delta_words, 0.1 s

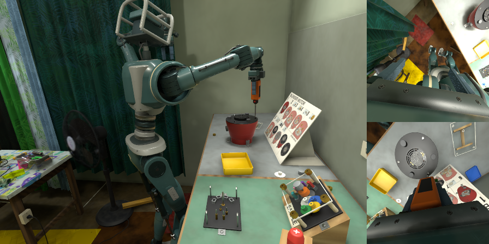R 389 239 1204, 1 100 -1, 60 0 80, 42. L -99 18 1406, 0 100 0, 46 0 -89, 110. Base. Camera 541, -2 30 95, 100 8 0

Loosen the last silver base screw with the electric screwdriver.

R down 8 close 10 L right 0
